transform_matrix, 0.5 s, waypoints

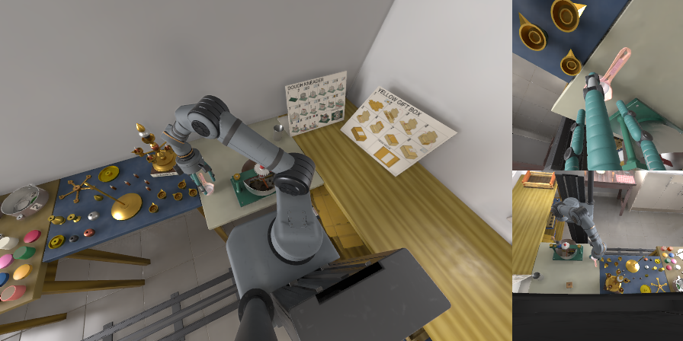R 455 230 73, -21 -8 -97, 96 -18 -19, 78. Base. Head -22 58. Camera 4 143 822, 49 -20 -85, -37 -93 0
matrix: 0.163 0.964 -0.211 0.455 0.980 -0.183 -0.078 0.230 -0.114 -0.194 -0.974 0.073; gripper: 0.078
base: 0.000 0.000 0.000
head: -0.383 1.011

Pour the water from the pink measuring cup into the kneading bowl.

matrix: 0.165 0.964 -0.209 0.449 0.980 -0.184 -0.075 0.227 -0.110 -0.192 -0.975 0.037
head: -0.381 1.008
